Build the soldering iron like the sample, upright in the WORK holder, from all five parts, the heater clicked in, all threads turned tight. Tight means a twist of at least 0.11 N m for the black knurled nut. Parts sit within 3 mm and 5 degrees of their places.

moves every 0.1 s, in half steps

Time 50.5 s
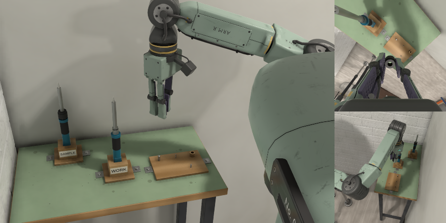C531 R500619456500600499559501581023e585586445

R425420502
R412440502
R406460503
R412476502
R423484501
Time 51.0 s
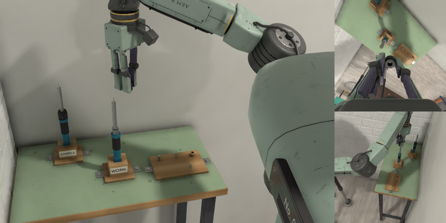C531 R478604456501600499558501581023e559578441

R443498501
R460510502
R479514504
R493510502
hold
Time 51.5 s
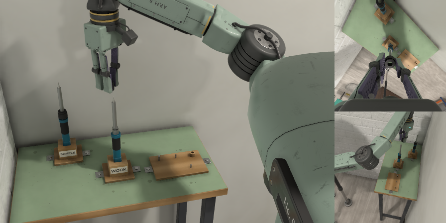C531 R469605456500600499559500581023e550578439

R500502500
hold
hold
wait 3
R508508493
R516516490
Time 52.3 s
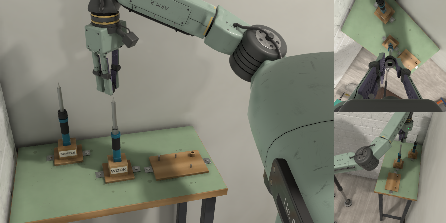C531 R469606456500600500559500581023e551578439

R515522491
R508524496
R503526500
R500528503
R500526503
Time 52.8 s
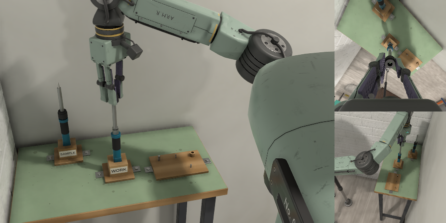C531 R471613455500600500559500581023e555581442

R500524500
R500522497
R500522497
R501514498
hold
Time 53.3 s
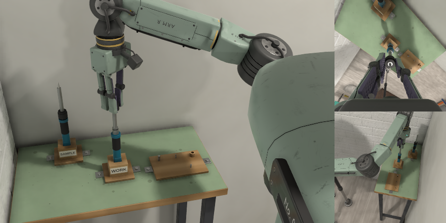C531 R472618454500600500559500581023e557584443

R500500500
hold
R498502499
R500514500
R502530501
R502542501
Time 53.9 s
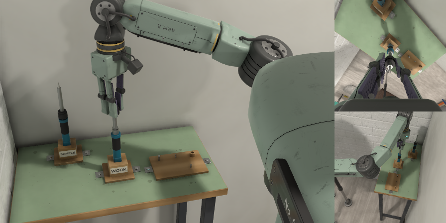C531 R472622454500600500559500581023e557586444

R500544500
R500542500
R500538500
R500530500
R500524500
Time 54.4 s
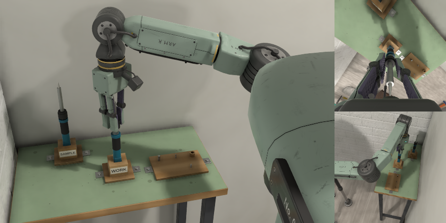C531 R472631454500600500559500581023e559591446

R502516501
R500512500
hold
hold
hold
R500502500
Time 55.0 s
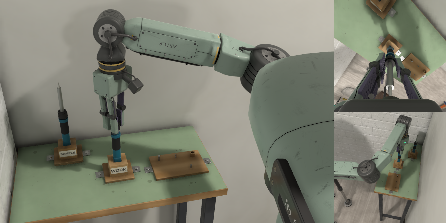C531 R472632454500600500559500581023e559591446

R500494500
R500488500
R500486500
R500494500
R500504500
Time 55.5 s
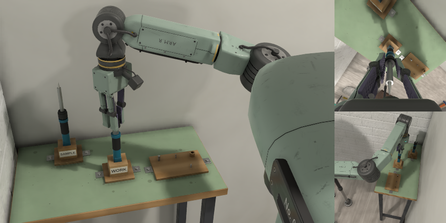C531 R472630454500600500559500581023e559590446

R500510500
R500512500
R500512500
R500510500
R500510500
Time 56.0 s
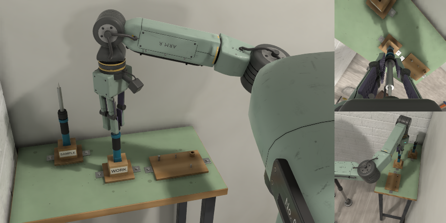C531 R472633454500600500559500581023e559591446

hold
hold
hold
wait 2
R500500500500500500507
R500502500500506500500
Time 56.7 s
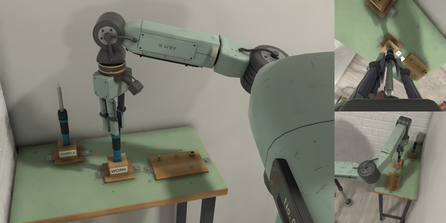C531 R472634454500600500559500581023e559592446

R500502500500534500500
R500502500500564500500
R500502500500588500500
R500502500500600500500
R500502500500604500500
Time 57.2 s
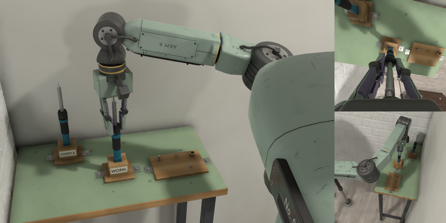C531 R472634454500600500594500533023e560589446

R500502500500604500500e503474492
R499502502500604500500
R500502500500606500500
R500502500500608500500
R502502501500606500500
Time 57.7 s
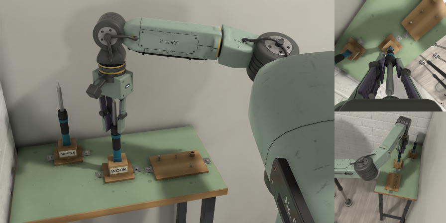C531 R471634454500600500582500442023e561583444

R502502501500606500500e502502501
R500502500500606500500
R499502502498606499500e497498498
R500502500498608499500e496506502
R500502500500606500500
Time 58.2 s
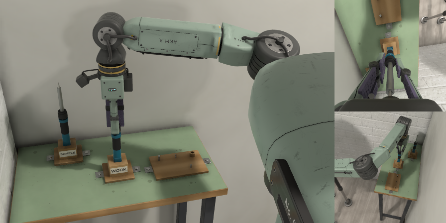C531 R471634454500600500509500400023e561583443

R500502500500608500500e500498500
R500502500500606500500e499506502
R500502500500608500500
R500502500500604500500e498496499
R500502500498608499500e498506503
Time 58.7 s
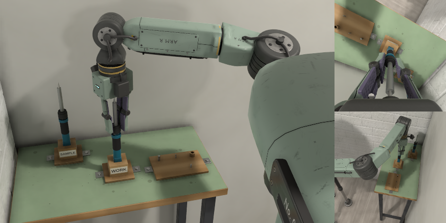C531 R471634454500600501417500444023e561582443

R500502500498606499500
R500502500500608500500e500494497
R500502500500604500500e500508503
R500502500500606500500
R500502500500608500500e498498499
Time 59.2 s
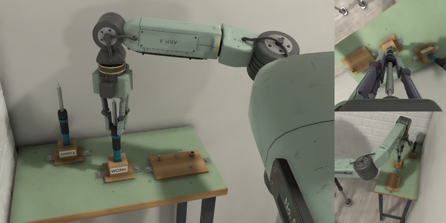C531 R471634455500600500403500526023e561582443

R500502500500608500500e498506503
R500502500498608499500
R500502500498600499500
R501502498500562500500
R500502500500526500500
